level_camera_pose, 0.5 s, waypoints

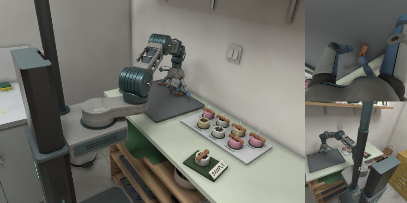R 163 665 1422, 0 100 0, 80 0 61, 31, tips 0 -25 157, 124 0 138, 0 25 158, -124 0 138. Base. Camera 713, 1 47 88, 100 -3 0
R541666606500600500580500561031t500500500i500500500m500500500r500500500 B500500500

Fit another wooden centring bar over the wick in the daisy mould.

R546659610500600500580500561031
